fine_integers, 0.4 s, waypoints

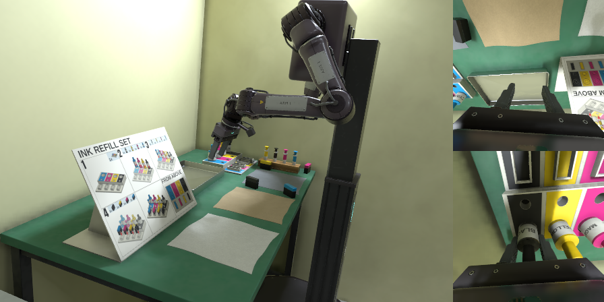R 538 -278 68, 30 3 -95, -9 100 0, 39. L 320 252 171, 34 -3 -94, 8 100 0, 55. Base. Camera -248 1350 499, 42 -87 -25, -89 -45 9
53845,-27803,6770,-1344,28276,223,3927,31972,25213,17055,1173,27889,-231,5454,0,0,0

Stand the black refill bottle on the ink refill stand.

53828,-27719,6552,-1346,28278,217,5427,31959,25214,17051,1172,27888,-234,5454,-10,1,0
